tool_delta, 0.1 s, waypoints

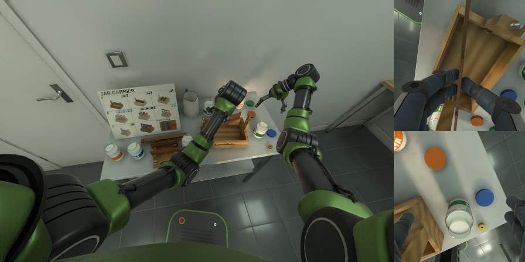R 420 610 581, 1 100 0, 96 -1 -27, 125, tips 0 -71 145, 12 70 146, -12 70 146. L 129 592 475, 9 100 -5, -36 7 93, 0, tips 0 9 145, 12 -7 147, -12 -7 147. Base. Head 6 55. Camera 788, 0 83 56, 100 0 0

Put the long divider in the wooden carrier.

R499500500t500500500i500500500m500500500 L468510523499505503501t500490496i500509496m500509496 B500500500
